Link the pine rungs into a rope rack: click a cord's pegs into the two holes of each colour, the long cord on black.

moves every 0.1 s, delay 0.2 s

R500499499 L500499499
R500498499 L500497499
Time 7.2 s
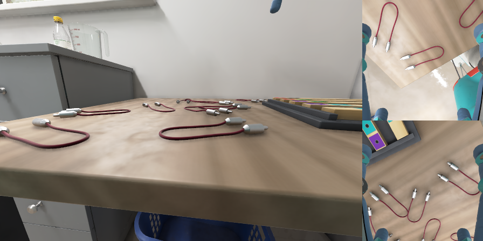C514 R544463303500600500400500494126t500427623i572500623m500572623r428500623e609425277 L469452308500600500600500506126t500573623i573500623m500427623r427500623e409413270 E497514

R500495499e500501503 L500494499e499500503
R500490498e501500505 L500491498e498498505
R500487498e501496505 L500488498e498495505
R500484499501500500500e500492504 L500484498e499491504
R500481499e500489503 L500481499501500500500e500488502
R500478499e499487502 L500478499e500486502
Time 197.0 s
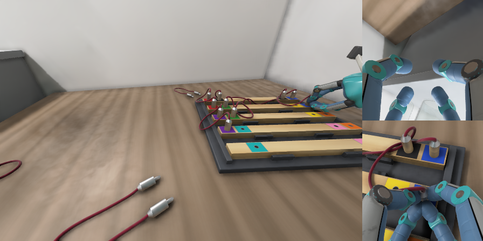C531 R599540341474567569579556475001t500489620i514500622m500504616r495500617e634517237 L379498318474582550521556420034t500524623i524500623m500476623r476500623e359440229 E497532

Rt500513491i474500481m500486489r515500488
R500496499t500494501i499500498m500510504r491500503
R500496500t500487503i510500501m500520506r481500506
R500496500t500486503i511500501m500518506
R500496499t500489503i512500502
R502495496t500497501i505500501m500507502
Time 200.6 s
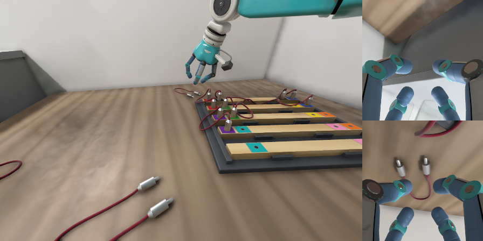C531 R514531375474590535405469509034t500476623i524500623m500524623r477500623e577483303 L379498318474582550521556420034t500524623i524500623m500476623r476500623e359440229 E497532

hold
hold
R495504503
R490511508
R487516510
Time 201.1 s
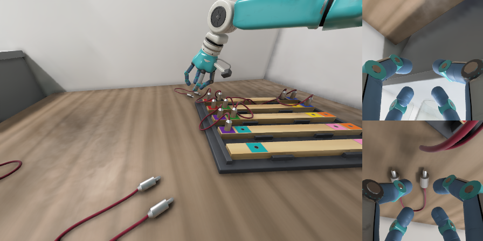C531 R513536375472591532404470502034t500476623i524500623m500524623r477500623e575485303 L379498318474582550521556420034t500524623i524500623m500476623r476500623e359440229 E497532

R488517510500501500500
R492514507
R496508503
R499503500
hold
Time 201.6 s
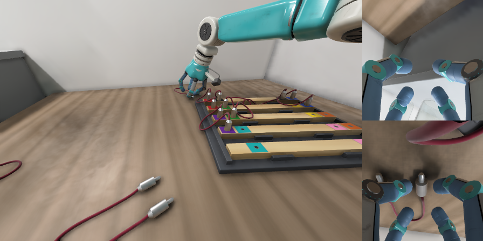C531 R508544380473591532404471502034t500476623i524500623m500524623r477500623e560488302 L379498318474583550521556420034t500524623i524500623m500476623r476500623e359440229 E497532

R501499499
hold
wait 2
R500499499t500508500i491500500m500491500r508500500
R500500499t500511500i488500500m500488500r511500500
R500501499t500512500i487500500m500487500r512500500
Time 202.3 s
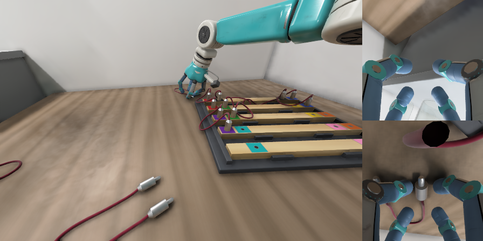C531 R508545380473591532404471502034t500477623i524500623m500524623r477500623e560488302 L379498318474582550521556420034t500524623i524500623m500476623r476500623e359440229 E497532

R500501499t500507497i488500494m500488494r511500495
Rt500520486i470500477m500471477r528500479
Rt500531472i458500455m500463458r537500460
Rt500533468i458500452m500465459r535500459
Rt500530472i459500452m500467462r531500464
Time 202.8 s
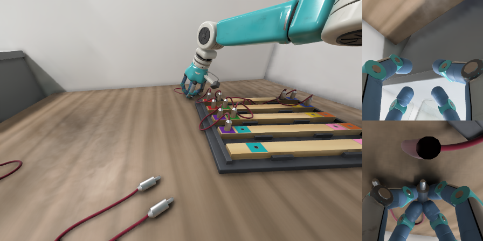C531 R507546380473591532405470502008t500486623i514500622m500507620r492500619e560488302 L379498318474582550521556420034t500524623i524500623m500476623r476500623e359441229 E497532

Rm500468463r531500465
hold
hold
R498498493500503500500
R495496484500508500500
R492496473500517500500t500528475i460500456m500469467r529500469
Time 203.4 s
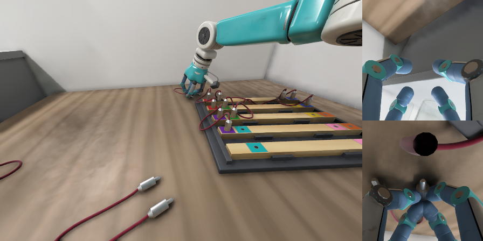C531 R507546380473591532405470502003t500489620i513500622m500505617r496500616e560488302 L379498318474582550521556420034t500524623i524500623m500476623r476500623e359440229 E497532

R489496464500524500500t500524481i464500465m500473475r525500477e519497502
R487498460500528500500t500523482i465500468m500474477r524500479
R487498461499529500500t500526478i462500461m500471471r527500473
R487498461499530500500t500528475i460500455m500469466r530500468
R487498461500530500500t500530473i459500452m500468463r531500465
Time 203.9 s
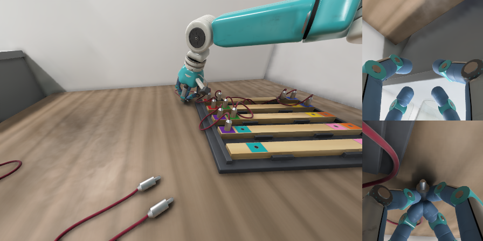C531 R502545364487591540413471539003t500489620i513500622m500505617r496500616e569489303 L379498318474583550521556420034t500524623i524500623m500476623r476500623e359440229 E497532

R487498460500528500500
R488498462500526500500t500526478i462500461m500471471r527500473
R488499462500525501500t500522484i466500470m500476479r522500481
R487499461500525501500
R487498461500525500500
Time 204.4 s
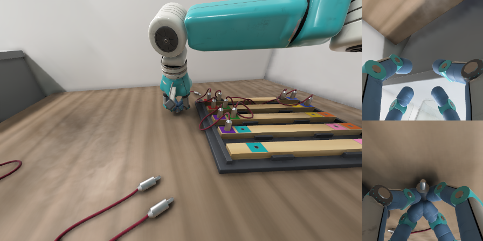C531 R497544345507591542440471574003t500489620i513500622m500505617r496500616e562491302 L379498318474582550521556420034t500524623i524500623m500476623r476500623e359440229 E497532

R487498462499525500500e474505493
R487500462499524500500e474499494
R486500465500522500500e474493495
R487501473500517500500e477491496
R489502483500512500500e482490497
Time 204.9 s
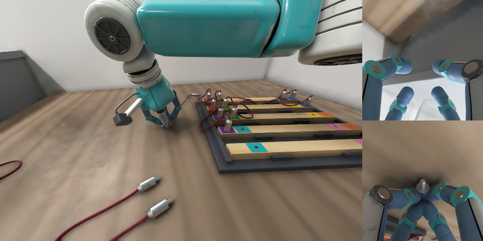C531 R489545322526591533483471594003t500489620i513500622m500505617r496500616e546493298 L379498318474582550521556420034t500524623i524500623m500476623r476500623e359441229 E497532

R494501491
hold
R500500499499500500500t500525480i463500464m500473474r526500476
Rt500527476i461500458m500470468r529500470
Rt500530473i459500452m500467463r531500465
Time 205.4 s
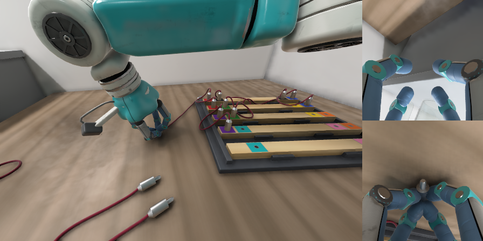C531 R486545316531591529497470595003t500489620i513500622m500505617r496500616e541490297 L379498318474582550521556420034t500524623i524500623m500476623r476500623e359440229 E497532

hold
hold
hold
hold
hold
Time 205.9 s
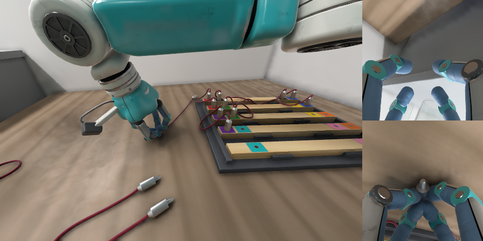C531 R486545316531591529498471596003t500489620i513500622m500505617r496500616e541490297 L379498318474582550521556420034t500524623i524500623m500476623r476500623e359440229 E497532

R499499499
R499499498t500525479i462500462m500472472r527500474e499495501
R499499498t500510492i480500485m500490492r509500493e499493501
R499498499t500492501i504500499m500513504r487500505e499493501
R499495498t500488503i511500501m500519506r481500507e498492501
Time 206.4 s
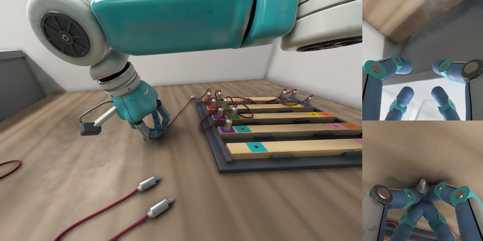C531 R485545315531591529497471596003t500489620i513500622m500505617r496500616e541489297 L379498318474582550521556420034t500524623i524500623m500476623r476500623e359440229 E497532

R498491498t500487504i513500502e498488502
R496484496501498500500i510500502r489500503e498481503
R495478494501495500500t500498500i503500501e496475503
R496475494501487499500e500471504
R498476496502478498500e506474505
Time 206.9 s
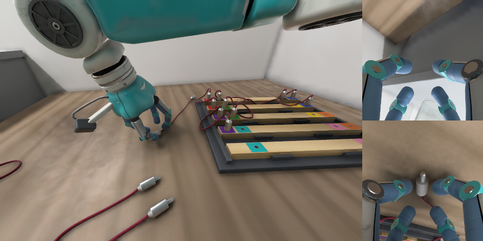C531 R484542314530591529496470595034t500475624i524500623m500522623r478500623e539483298 L379498318474583550521555420034t500524623i524500623m500476623r476500623e359440229 E497532

R502481499503468498500t500501500
R505486502504460498500
R508489504505455499500
R509489505505453500500
R509488505505452501500
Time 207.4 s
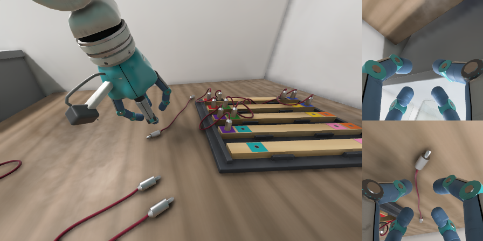C531 R483531314514588545452467581034t500476623i524500623m500524623r476500623e546470301 L379498318474583550521556420034t500524623i524500623m500476623r476500623e359440229 E497532

R508489505505452501500
R508489505505453502500
R508489506504453503500
R507489506503456504500
R506491505502461504500
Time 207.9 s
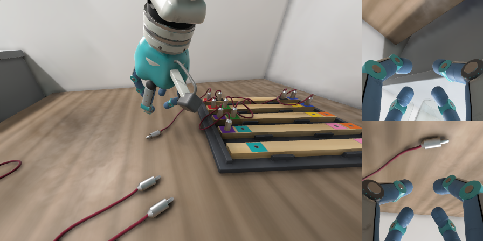C531 R487525317465583544408460501034t500476623i524500623m500524623r476500623e578463304 L379498318474582550521556420034t500524623i524500623m500476623r476500623e359440229 E497532

R505491505502465503500
R504491505502469503500
R504492505501472504500
R503493505501473504500e510522499
R503493505501471503500e507541500
